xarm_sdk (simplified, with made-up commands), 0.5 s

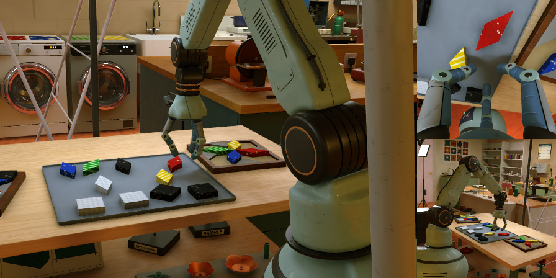R 260 -401 921, -1 0 -100, -96 -26 1, 43, tips 0 -30 147, 26 15 146, -25 15 146. Base. Camera 82 788 1314, 10 -95 -29, -99 -11 4
arm.set_servo_cartesian([259.5, -401.4, 920.8, 179.4, 0.1, -74.7])
arm.set_gripper_position(258)
arm.move_thumb(0.0, -29.6, 146.6)
arm.move_index(25.9, 14.5, 146.3)
arm.move_middle(-25.3, 14.9, 146.3)
base.move(0.0, 0.0, 0.0)

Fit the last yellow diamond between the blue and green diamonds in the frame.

arm.set_servo_cartesian([305.3, -351.9, 895.5, 179.9, 0.4, -70.6])
arm.set_gripper_position(262)
arm.move_thumb(0.0, -29.9, 146.7)
arm.move_index(26.3, 14.6, 146.4)
arm.move_middle(-25.5, 15.5, 146.4)
base.move(0.1, 0.2, 0.0)
